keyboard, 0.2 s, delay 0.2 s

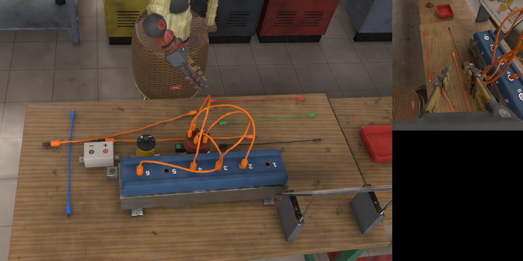R 148 1139 1135, 66 74 -13, -11 -8 -99, 38. Base. Camera 2262, 9 78 62, 99 -11 0

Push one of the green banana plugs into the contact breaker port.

> d36 f42 w17 q3 j10
